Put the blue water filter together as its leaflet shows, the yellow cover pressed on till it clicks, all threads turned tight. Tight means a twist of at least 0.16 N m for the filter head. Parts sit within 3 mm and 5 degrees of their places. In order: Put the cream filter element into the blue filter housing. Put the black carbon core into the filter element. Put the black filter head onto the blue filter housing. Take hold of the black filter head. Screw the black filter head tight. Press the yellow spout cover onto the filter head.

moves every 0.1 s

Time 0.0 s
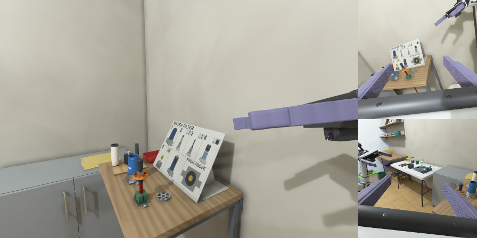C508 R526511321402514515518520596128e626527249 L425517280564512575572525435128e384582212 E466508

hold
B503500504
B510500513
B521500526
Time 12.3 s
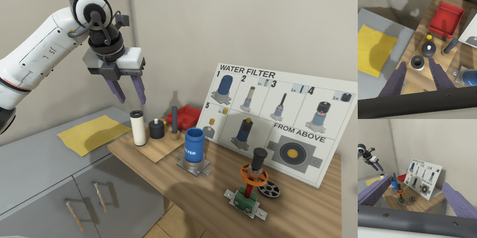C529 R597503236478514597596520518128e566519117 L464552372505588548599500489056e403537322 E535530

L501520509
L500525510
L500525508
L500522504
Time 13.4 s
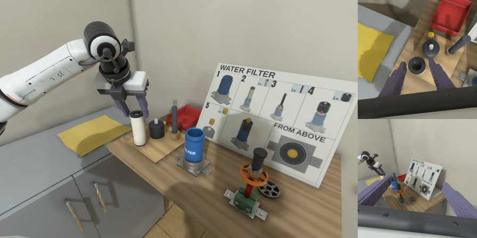C529 R597503236478514597596520518128e566519117 L464566376505588548599500488056e398540319 E535530

hold
hold
L500500500500500500490
L500498500500500500490
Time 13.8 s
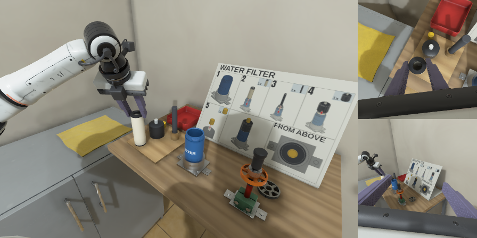C529 R597503236478514597596520518128e566519117 L464566376505588548599500488042e398540319 E535530

L500487500500500500490
L502474499
L510462495500501500500
L518455491500503500500e525483516
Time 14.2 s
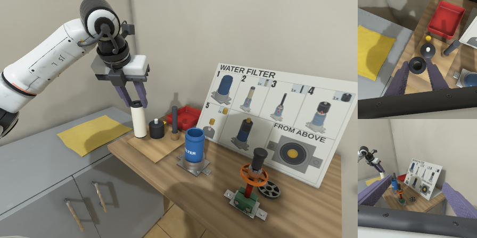C529 R597503236479514597596520518128e566519117 L467554374506588547599500487042e403538322 E535530

L529457486500508500500e524476513
L537463481500513500500e521471508
L543472477501516500500e518470504
L547478476501517499500e517471502
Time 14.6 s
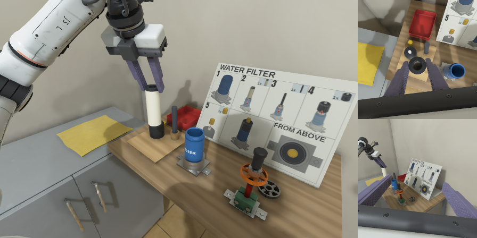C529 R597503236479514597596520518128e566519117 L484539365515588545595501468042e413526327 E535530

L549483475500517499500e518471500
L550485474500517499500e522474501
L549487474500515500500e526480503
L545490477500513500500e528485504
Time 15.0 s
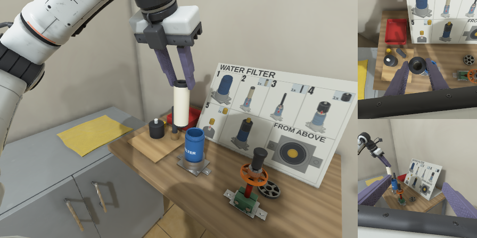C529 R597503236479514597596520518128e566519117 L505533354525588540585501447042e423515327 E535530

L533498483500508499500
L520503489500503499500
L508504495
hold
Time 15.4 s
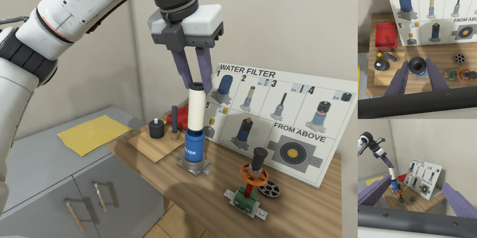C529 R597503236479514597596520518128e566519117 L513533350527588539582500443042e430513328 E535530

hold
L500500500
L500501500
L500505500
L500509501
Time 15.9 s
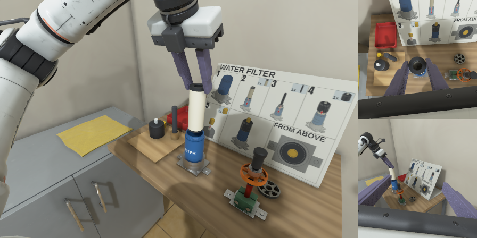C529 R597503236478514597596520518128e566519117 L512534350527588539582500443042e429513329 E535530

L500512501
L500514500
L500522500
L500531500
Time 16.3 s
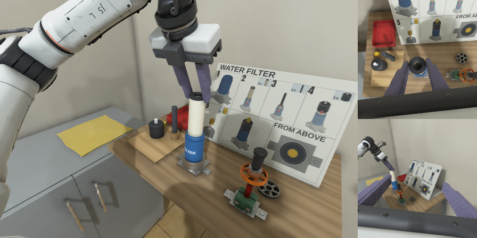C529 R597503236478514597596520518128e566519117 L513542350527588539582500443042e428517329 E535530

L500536500
L499537500
L500535499
L500530499
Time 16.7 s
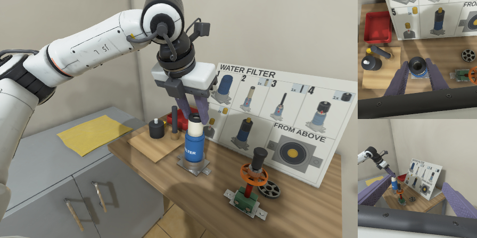C529 R597503236478514597596520518128e566519117 L513558350527588539582500443042e424524330 E535530

L500521500e495506500
L500513500e496501499
L500505499e498502500
Le499501500
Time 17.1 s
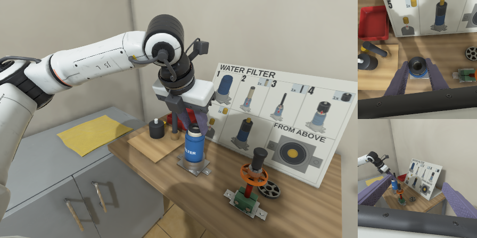C529 R597503236478514597596520518128e566519117 L513564350527588539582500443042e422526330 E535530

hold
hold
L500501500500500500514
hold
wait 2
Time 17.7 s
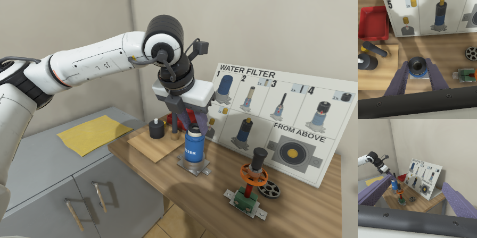C529 R597503236478514597596520518128e566519117 L513564350528588539582500443048e422526330 E535530

hold
L500499500
hold
hold
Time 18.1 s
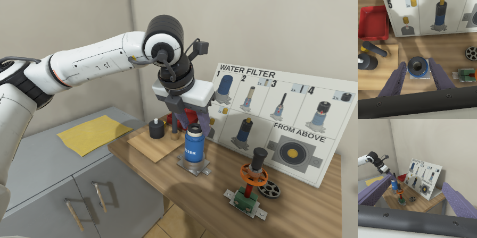C529 R597503236478514597596520518128e566519117 L513564350527588539582500443056e422526330 E535530

L500498501
L499489502
L497478505500498500500
L491474519500496500500
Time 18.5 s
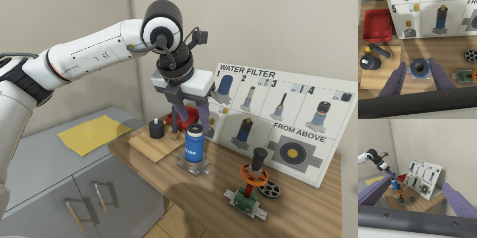C529 R597503236479514597596520518128e566519117 L512558352527588540583500444056e423524330 E535530

L484476534501494499500
L479483544501492499500
L477489547501491499500
L478494547502492500500
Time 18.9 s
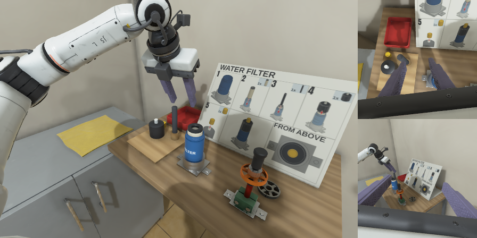C529 R597503236478514597596520518128e566519117 L503551371523587543589499454056e420524329 E535530

L479497544502493500500
L485502532501495500500
L491506519501497500500
L496505508
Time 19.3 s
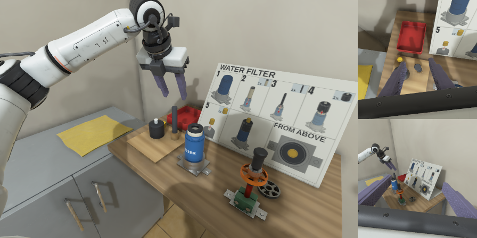C529 R597503236479514597596520518128e566519117 L497552383520587546592500460056e420526329 E535530

hold
L500500500
hold
L500501500500500500479
L501507500
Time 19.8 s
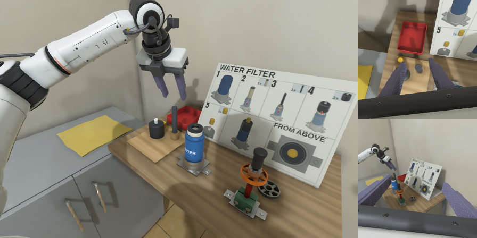C529 R597503236479514597596520518128e566519117 L497552383520586546592500460056e419526329 E535530

L501515500e494502498
L500518500e493504498
L500517500
L500516500
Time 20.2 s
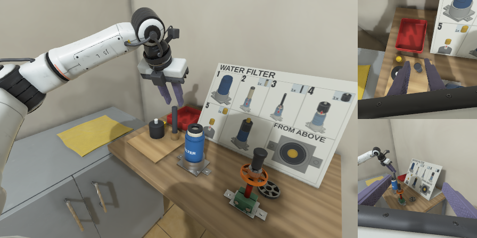C529 R597503236478514597596520518128e566519117 L497559383520586546592500460035e417528329 E535530

L500513500
L500507499
hold
L500500500
